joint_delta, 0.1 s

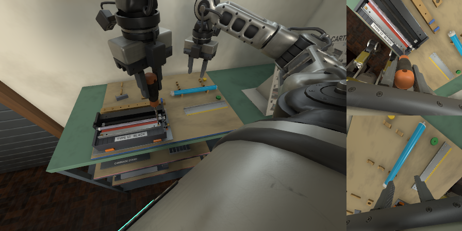R joints 68 74 -54 102 -93 106 -84, 402 -403 148, 0 0 -100, -94 -34 0, 45. L joints 113 -12 -87 78 -68 92 -79, 326 -150 228, 1 -1 -100, 17 -99 1, 33. Torso joints 392. Base. Head -38 51. Camera 100 -46 419, 50 -38 -78, -61 -79 0

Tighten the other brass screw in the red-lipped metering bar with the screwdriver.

L529500472501533476785467 B500500500
